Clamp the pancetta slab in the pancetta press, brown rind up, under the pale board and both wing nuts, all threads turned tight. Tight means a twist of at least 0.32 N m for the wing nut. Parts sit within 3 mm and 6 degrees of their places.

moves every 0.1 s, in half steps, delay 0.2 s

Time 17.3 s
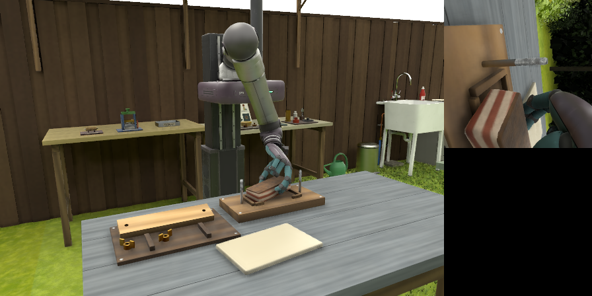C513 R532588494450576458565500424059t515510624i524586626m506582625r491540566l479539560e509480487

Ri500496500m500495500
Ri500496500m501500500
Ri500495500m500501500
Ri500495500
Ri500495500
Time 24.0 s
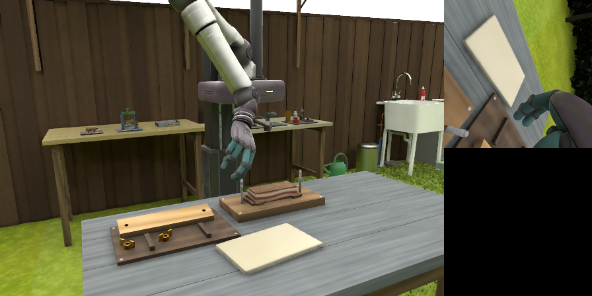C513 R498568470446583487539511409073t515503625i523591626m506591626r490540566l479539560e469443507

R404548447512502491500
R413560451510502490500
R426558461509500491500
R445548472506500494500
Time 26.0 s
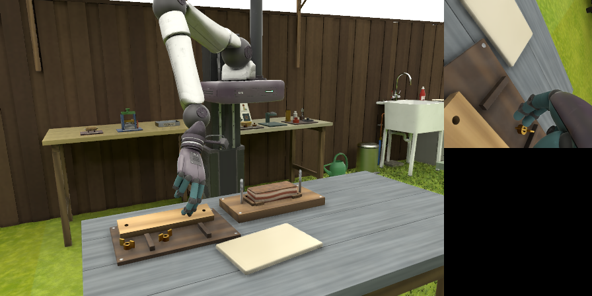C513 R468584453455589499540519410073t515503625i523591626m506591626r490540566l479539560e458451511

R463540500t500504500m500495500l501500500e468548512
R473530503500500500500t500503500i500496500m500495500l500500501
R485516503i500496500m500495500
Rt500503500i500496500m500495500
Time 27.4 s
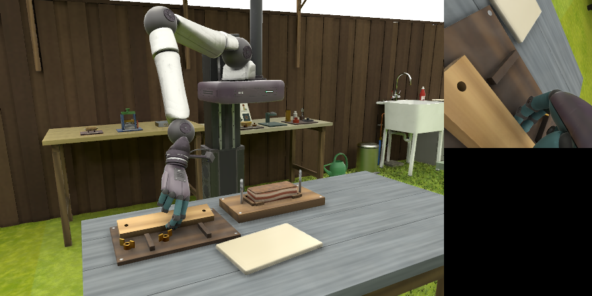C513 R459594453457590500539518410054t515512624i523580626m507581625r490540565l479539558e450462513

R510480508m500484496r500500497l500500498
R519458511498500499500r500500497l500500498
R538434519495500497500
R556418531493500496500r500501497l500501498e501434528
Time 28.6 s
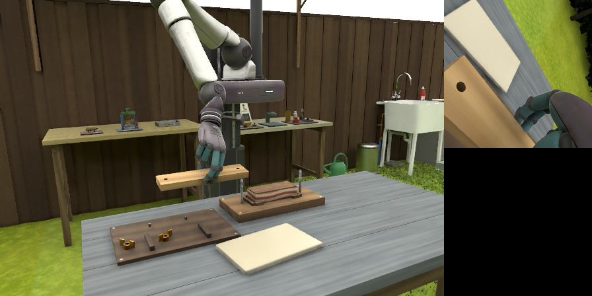C513 R488566467461592491540507409052t515512624i524579626m507580625r490542557l478541551e454440521

R610496557492500498500e524540452
R612498558492500498500e532548442
R611500559493500496500
R609502558493500496500
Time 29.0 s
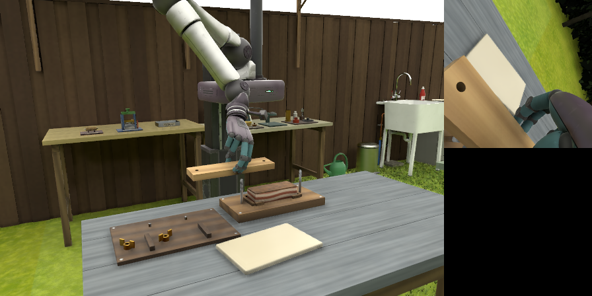C513 R508565477463592486540502408052t515512624i524579626m507580625r490542556l478541551e458446513

R606508556491500495500e566574427
R599514553490498497500e571584430
R579518544e563576444
R556518531495500497500
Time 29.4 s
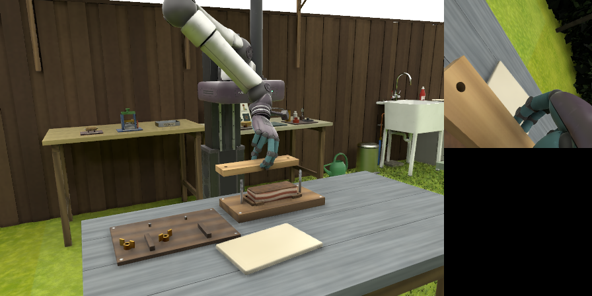C513 R527566486466592481540496408052t515512624i524579626m507580625r490542556l478541551e469458500

R530512516
R511506509498500499500
R503500504
hold
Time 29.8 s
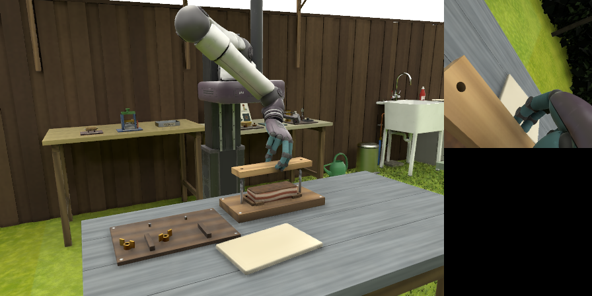C513 R535569490467592479540494409052t515512624i524579626m507580625r490542556l478541551e476466495

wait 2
R498502503
R497506505
R496510507502502501500
R497512505
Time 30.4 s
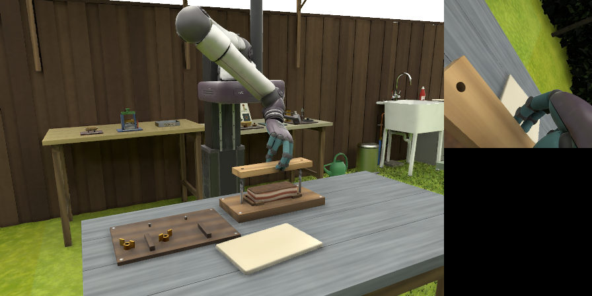C513 R535569490467592479540494409052t515512624i524579626m507580625r490542556l478541551e476466495

R498512503
R499512502
R499512502
R499512502
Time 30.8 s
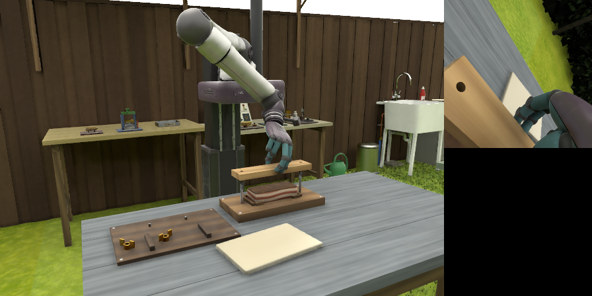C513 R534571491466592480539495408052t515512624i524579626m507580625r490542556l478541551e477469494

R501512503
R499512502
R499512502e498516499
R499512502
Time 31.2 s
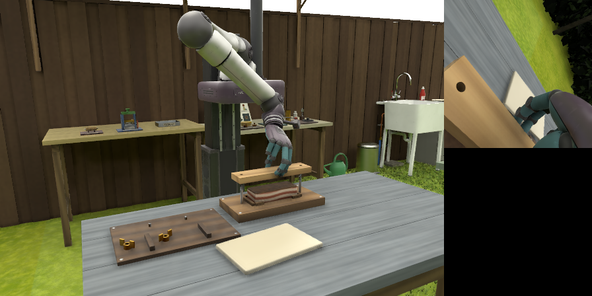C513 R534574491466592480539495408052t515512624i524579626m507580625r490542556l478541551e478471493

R499512502
R499512502
R501512503
R501512503
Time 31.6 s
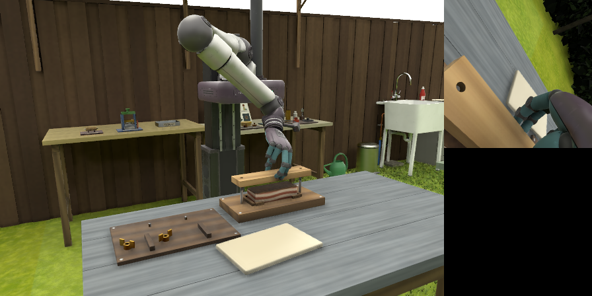C513 R534576491466592480539495408052t515512624i524579626m507580625r490542556l478541551e478473493

R501512503
R499512502
R499512502
R499512502
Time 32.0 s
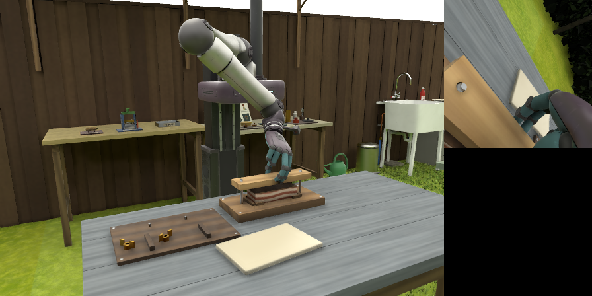C513 R534578491466592480539495408052t515512624i524579626m507580625r490542556l478541551e479475493

R499512502
R499510502
R501508503
hold
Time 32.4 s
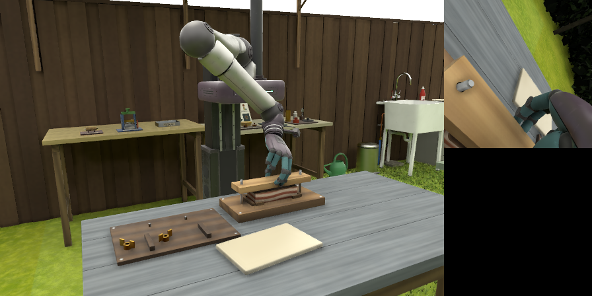C513 R534581491466592480539495408052t515512624i524579626m507580625r490542556l478541551e479477492

hold
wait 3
R497498501
hold
hold
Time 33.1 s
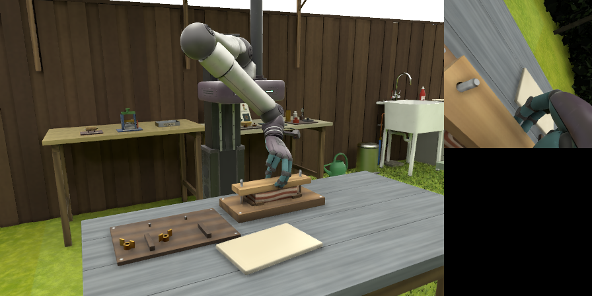C513 R534582491466592480539495408052t515512624i524579626m507580625r490542556l478541551e480478492

hold
R499500502t501527495i499486498m499486497r500501500
Rt500512499i499494499m500494499
R499498502t500499500i500501500m500501500r500499500
Rt500498500i500503500m500503500r500499500e496504503
Rt500496500i500505500m500505500
Rt500491500i500510500m500510500r500499502l500499502
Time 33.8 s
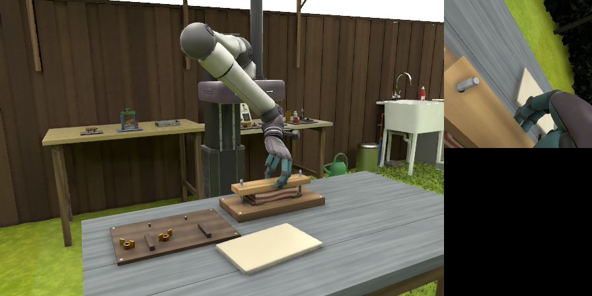C513 R534582491466592480539495408056t515510625i524580626m507581625r490542556l478541551e479478492

Rt500492500i500508500m500507500r500499506l500498505
Rt500496500i500504500l500499504
hold
Rt500501500r500500502l500500502
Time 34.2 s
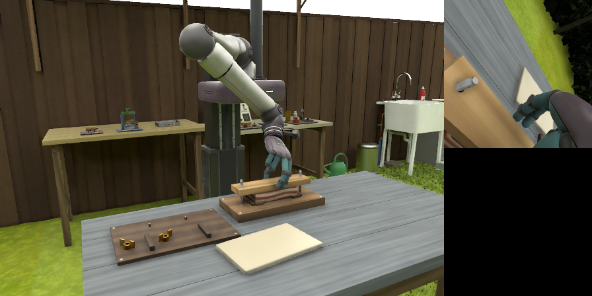C513 R534582491466592480539495408073t515502625i524590626m507590625r490541560l478540554e479478493

Rt500501500r500500502
Rr500500502
Rr500500502l501500502
Rr500500502
R499498502t500501500i500499500m500498500l501499502
R499482502t500511500i500489500m500488500
R499460502499504497500
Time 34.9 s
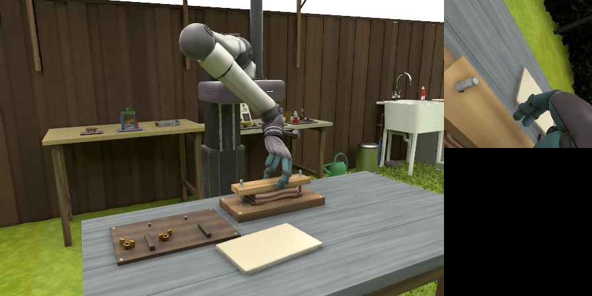C513 R534582491466592480539495408072t515503625i524590626m507590625r490541565l479540558e479478493

R491436495498512495500t500510500i500489500m500488500e476452514
R479420488500522491500t500510500i500489500m500489500e458438527
R455428470501526489500t500509500i500494500m500495500e433432543
R429450451500528488500t500508500i500494500m500495500e414432555
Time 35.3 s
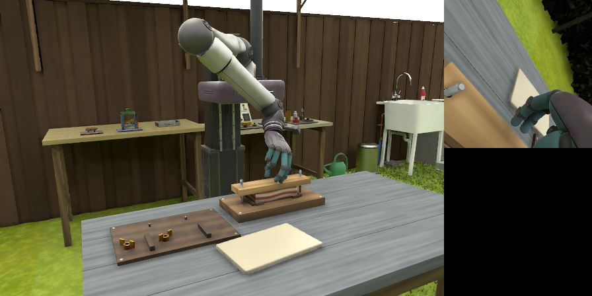C513 R534576490467592481537494407050t515513625i524579626m507578625r490541566l479539559e477474493

R407474437500526488500t500504499i500495499m500496499e412446568
R397488429500526488500t500501500i500498500m500499500e415454572
R394496427500526488500t500501500m499500500e425460568
R395498430500528488500i500501500m500501500e437468564
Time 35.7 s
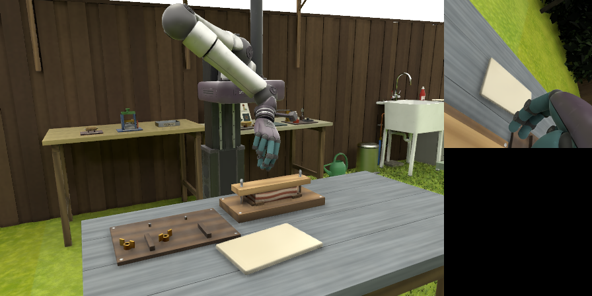C513 R523567483470595486521492402032t515523625i524570626m507570625r490541566l479539559e464462502

R395498430500528488500e446474559
R395498430500528488500e454480554
R396496428500528488500e462484548
R396498428500528488500e469488540
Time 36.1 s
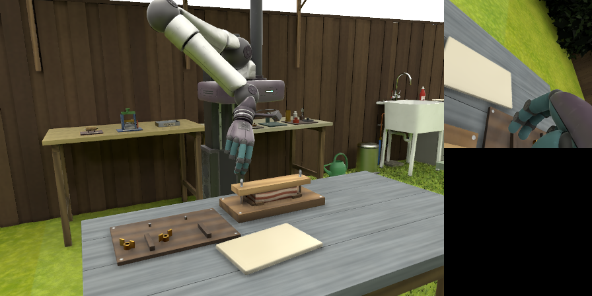C513 R502567468476597492501492400031t515524625i524570625m507570625r490541566l479539559e450455516

R397504429500528488500e477496529
R396510431500528488500e482506520
R398520432500528488500e485518510
R400530433500528488500e487530502
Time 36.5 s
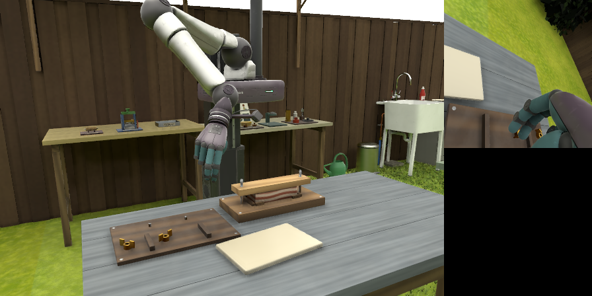C513 R486567457481598495486493401031t515524625i524570625m507570625r490541566l479539559e446454521

R403538432500528488500e490540494
R406546434500528488500e493548487
R405548436499526490500e499552481
R407550437499526490500e504558477
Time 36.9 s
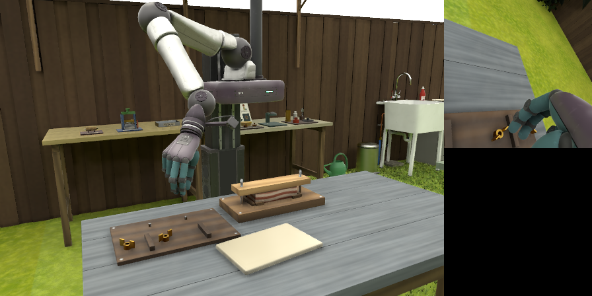C513 R466573443489599499466495406031t515524625i524570625m507570625r490541566l479539559e444460521

R408548440499526490500
R413548443499526490500
R427538450498522492500
R445530463499518493500
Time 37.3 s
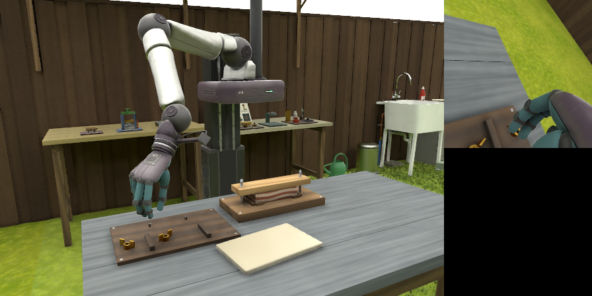C513 R451581433495600500453498412031t515524625i524570625m507570625r490541566l479539559e444468518

R467516477
hold
R496500500
hold
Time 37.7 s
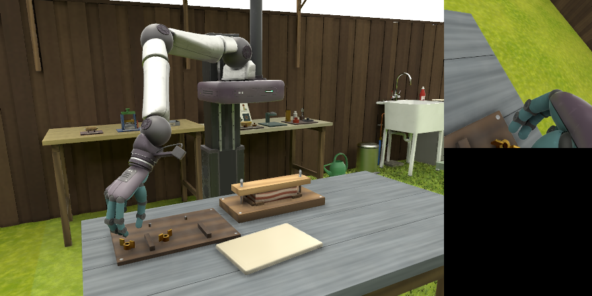C513 R440588425500600500443500418031t515524625i524570625m507570625r490541566l479539559e447475514

hold
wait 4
R501510503500502500500
R499524502e499530497
R498534499
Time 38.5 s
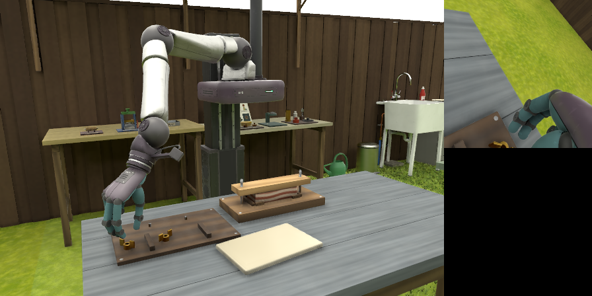C513 R440588425500600500443500418031t515524625i524570625m507570625r490541566l479539559e447475514

R497536498t500505500i500495500m500496500
R497530498497500501500
R498522499t500505500i500495500m500496500
Rt500505500i500495500m500496500
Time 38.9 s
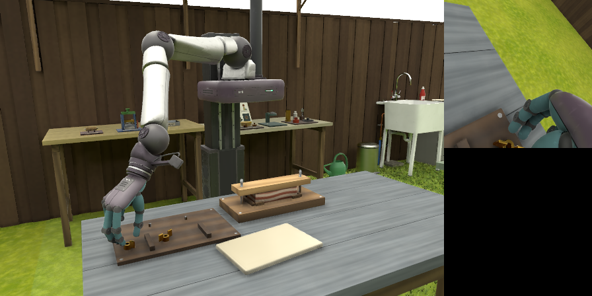C513 R440594425500600500442500418027t515526625i524567625m507568625r490541566l479539559e448482513

Rt500504500i500495500m500496500
R499498502t500504500i500495500m500496500
Rt500505500i500495500m500496500
Rt499505500i500495500m500496500
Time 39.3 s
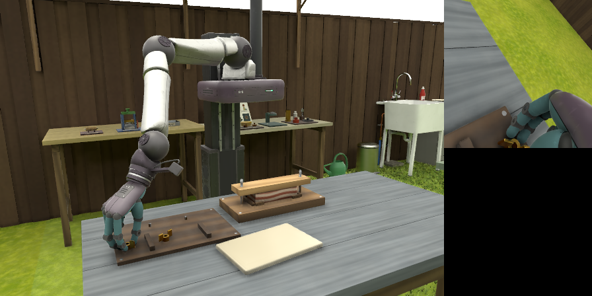C513 R439596424500600500442500418015t515532625i524561625m507563625r490541566l479539559e448483513

Rt499500500i500498500m500498500
Rt500506498i499498499m499498499
Rt502512496i499496498m499496498r500500497l500501498
Rt502516494i498494497m499494497l501500497
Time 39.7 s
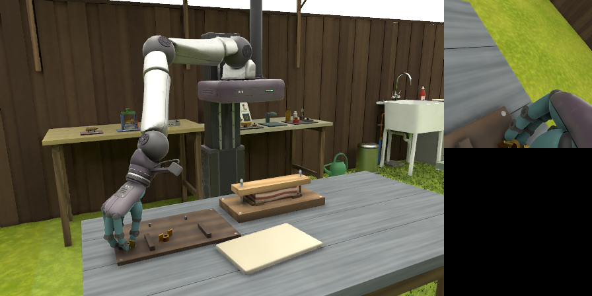C513 R439596424500600499442499418012t515532625i524558626m507561626r490541566l479539559e448483513

Rr500500497l501500497
Ri498492497m500493497r500500497l501500498
R503494504t502513496l500500498
R511478509500502500500r500500497l500500498
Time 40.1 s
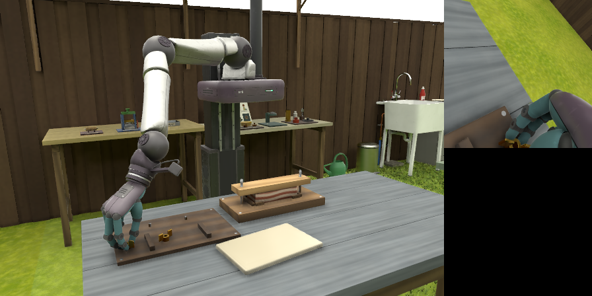C513 R439596424500600500442500418009t515536624i523558625m506560625r490540563l480539556e448483513

R522458519500506500500l500500498
R542438535500508500500i499492498r500500497l500501498
R560426549500510500500
R576422561500512500500e490424522
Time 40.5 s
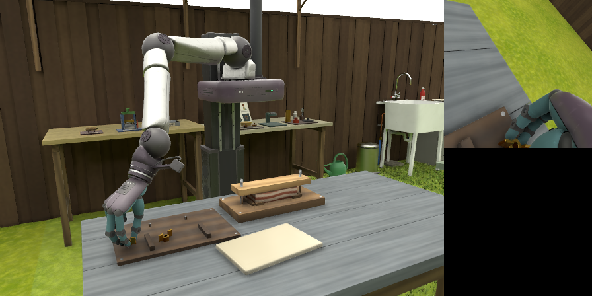C513 R441593425500600499441500419009t515535624i523558625m506560625r491540560l479539554e447480513

R582422566502514501500r499501498l500501499e495426522
R583424569503514499500e500428521
R586424568503514499500e507430516
R588432572501514498500r500502499l500501499e512436511
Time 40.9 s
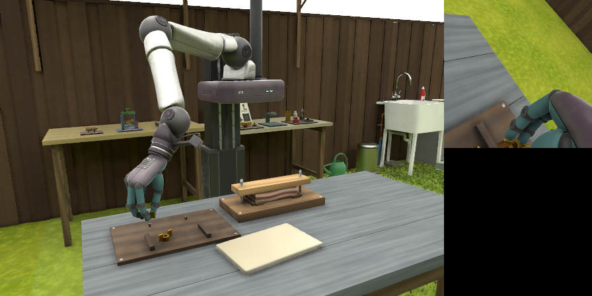C513 R454579436500600499434499424009t515535624i524557626m506560625r490541557l479541552e446464518

R591440576500514500500e515446506
R596454578500514500500e520458497
R598466579502514501500e523472488
R601480581503514499500e529486477
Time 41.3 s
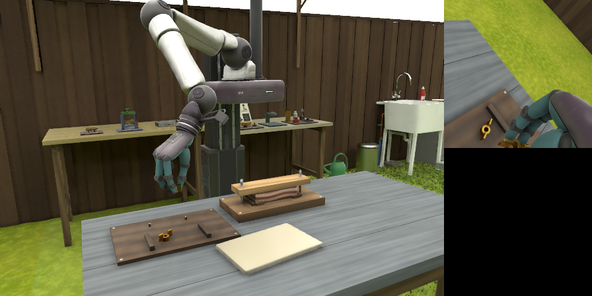C513 R470567448500600499428499430009t515535624i524557626m506560625r490543556l478542551e448453519

R603492582503514499500e532498467
R603498582501514498500e535510462
R601502581500514500500e539520455
R597510581500514500500e544530449
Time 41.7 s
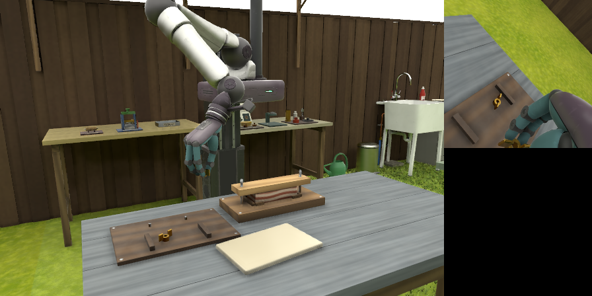C513 R487564462500600500422500437009t515535624i524557626m506560625r490543556l478542551e453452515

R591518576502514501500e549540445
R572524560502512501500
R552524543
R528516524500504500500
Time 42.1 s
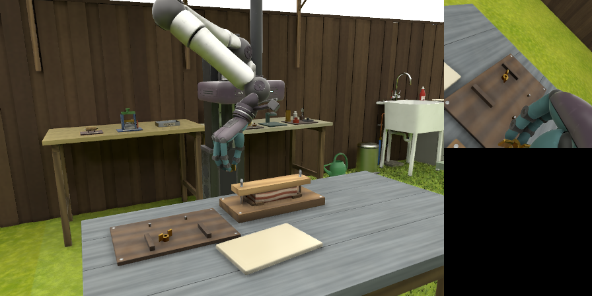C513 R504566476500600500417500444009t515535624i524557626m506560625r490543556l478542551e461458505

R511506513501502498500
hold
hold
hold
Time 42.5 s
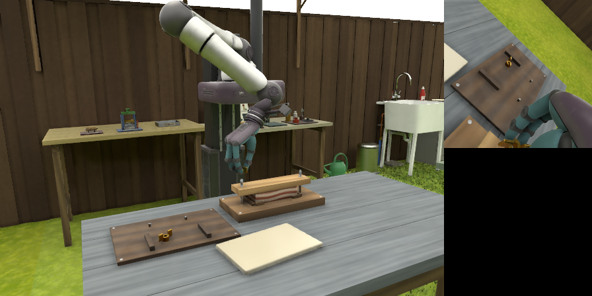C513 R509569480500600500416500446009t515535624i524557626m506560625r490543556l478542551e464461503

R500500500
hold
R499502502499500502500
R500506504496500503500
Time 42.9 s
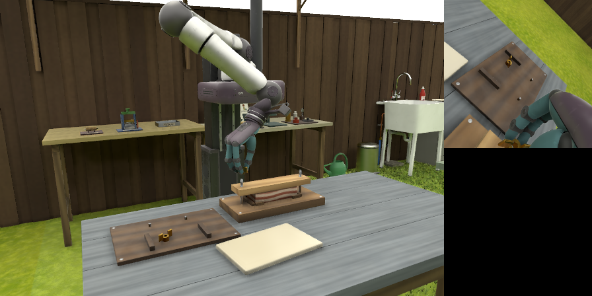C513 R509569480500600501416500446009t515535624i524557626m506560625r490543556l478542551e464461503

R500510504494500503500
R501512503494500503500
R501512503494500503500
R501512503495500502500
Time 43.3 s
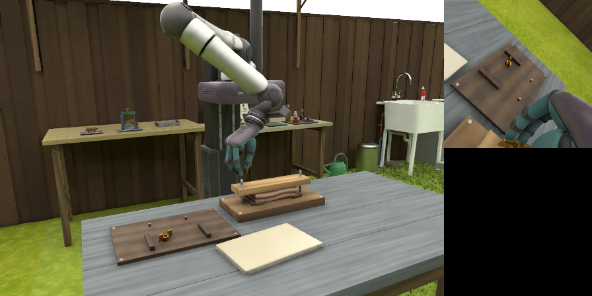C513 R509570480499600498416498446009t515535624i524557626m506560625r490543556l478542551e465463502

R501514503
R501514503i498492497
R499512502
R499512502
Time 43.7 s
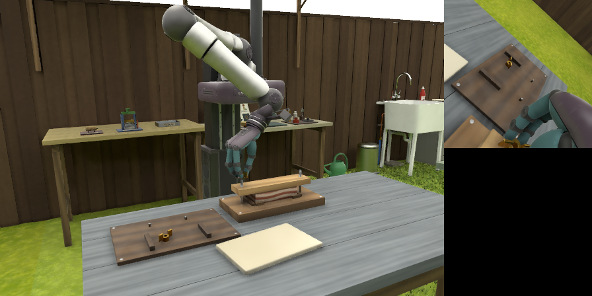C513 R509573480498600496416496447009t515535624i524557626m506560625r490543556l478542551e466464501

R499512502
R501514503
R501512503
R501512503e502514497
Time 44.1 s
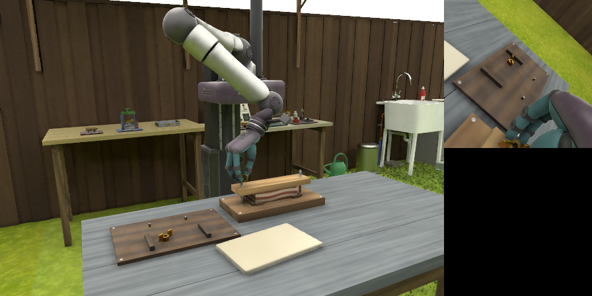C513 R509575480498600496416496447009t515535624i524557625m506560625r490543556l478542551e467467500

R499512502e501518498
R499512502
R499512502
R499498502
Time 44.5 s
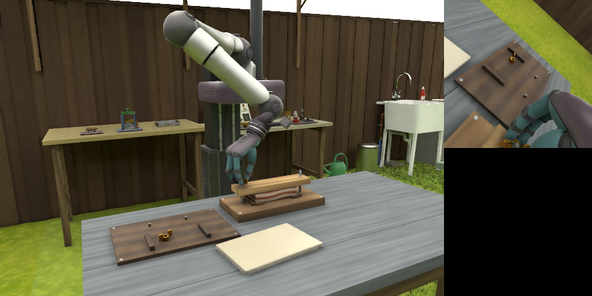C513 R509578480498600496416496447008t515535624i524557625m506560625r490543556l478542551e467469499

hold
hold
hold
hold
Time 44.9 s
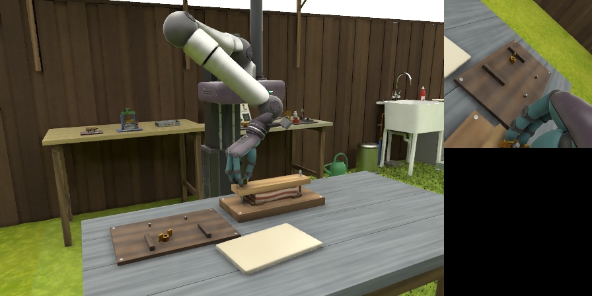C513 R509578480498600496416496447008t515535624i524557625m506560625r490543556l478542551e467469499

hold
R499498502504500497500t501511497i498494498m500495498
R498498499509500496500t500504499i499498499m500498499
R500500496t500499500i500501500m500501500
R501500489t500497500i500503500m500503500
R503500479t500496500i500505500m500505500
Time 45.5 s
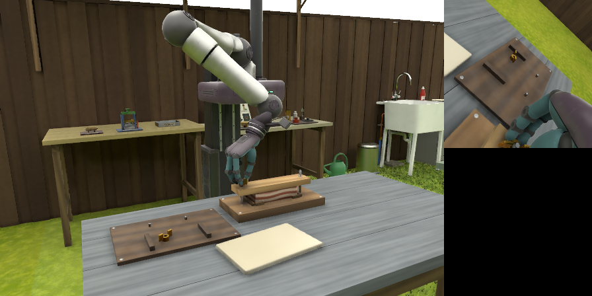C513 R509577480499600499416499446010t515534624i523558625m506560625r490543556l478542551e466468500

R498498467t501488499i500514500m500514500r500498503l500499501
R481498460t501488499m500510500r500498507l501498505
R465498460t501491500r500500505l500499504
R450498475r500500503l501498504e467488523
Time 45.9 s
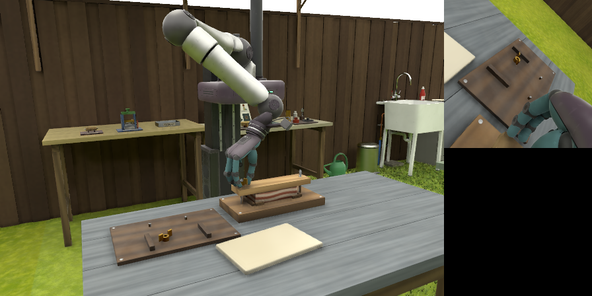C513 R509578474500600500416500446034t514521624i523570625m506572625r490541559l478541553e466467500

R444500494r500500502l501498503
R450500520t502505500m500500501l501499503
R462500540t501507499r500500502
R483500555t499508499r500500502
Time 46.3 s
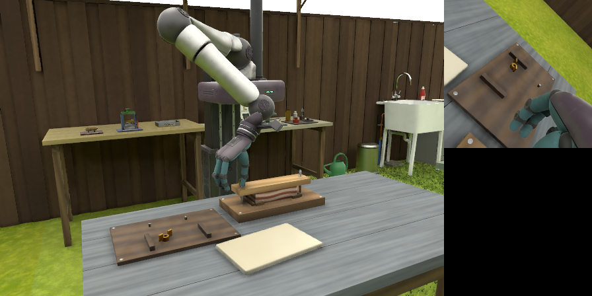C513 R501578471500600500416500446043t516514625i524572625m506573625r490541563l479538557e462466503

R506500558t497506499l500500501
R533500548t496502500l500500501e511516488
R552502531t496499500r500499501e524526477
R557502504t497497501
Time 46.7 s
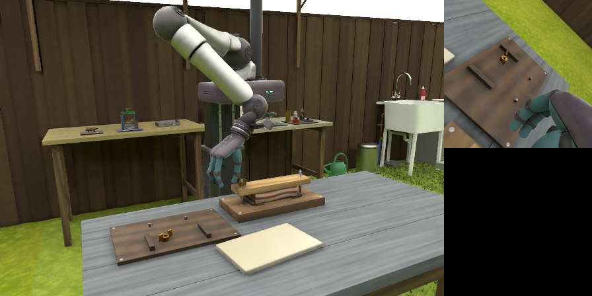C513 R499578480500600500415500447032t518525623i524572625m506573626r490541565l479539559e459464506

R554500482t498496501
R533498461t499495501
R515498449t501496501
R490498449t503496501
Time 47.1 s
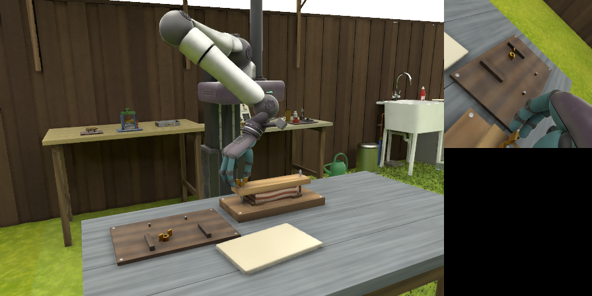C513 R508578479499600500416499446034t512523624i524572625m506573626r490540566l479539559e465468500

R467498457e482492513
R450498479t505501500e467490523
R442500502
R450500525t503505499
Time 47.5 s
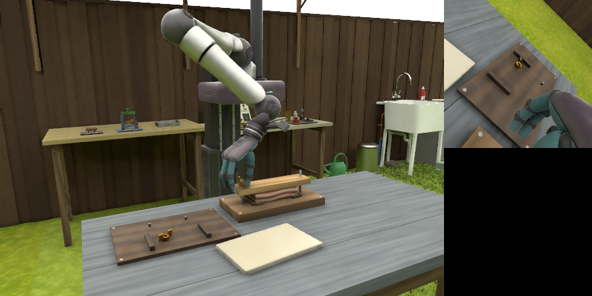C513 R505578471500600500416500446041t514517625i524572625m506573626r490540566l479539559e463467502

R464500544t501506499
R490500556t499506499
R511500559t497504499e497510501
R536500547t495501500
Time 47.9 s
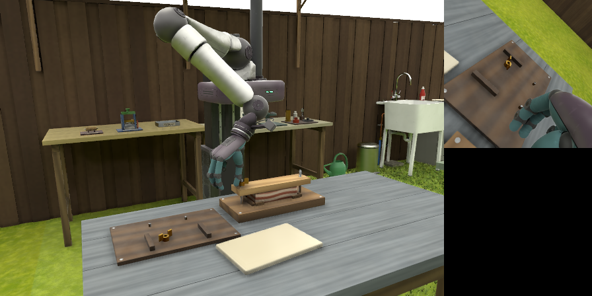C513 R498578476500600500415499447035t520523624i524572625m506573626r490540566l479539559e459465506

R551500528t495498500
R557500500t497496500
R552500476
R532500458t500496501e524508481
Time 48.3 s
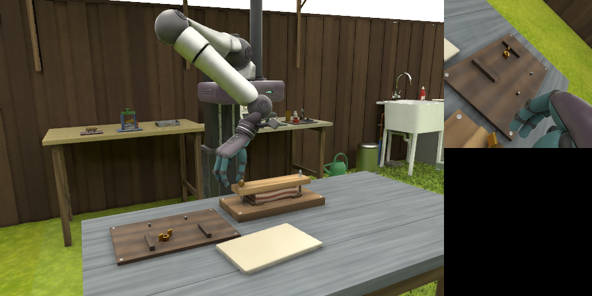C513 R505578482500600500416500446033t513525623i524572625m506573626r490540566l479539559e462468502

R510500449t501496501e511506492
R486500451e494496503
R465500460t504499501e482490513
R449498481e470486522
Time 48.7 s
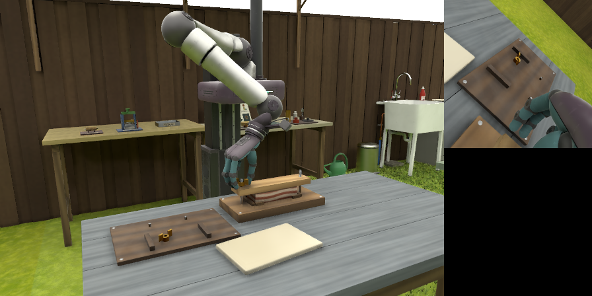C513 R509578475500600500416500446038t511520624i524572625m506573626r490540566l479539559e465469500

R443498503t504503500e464486528
R452498528t503506499e464486528
R465498547t501507499e474492522
R491500557t499507499e488498509
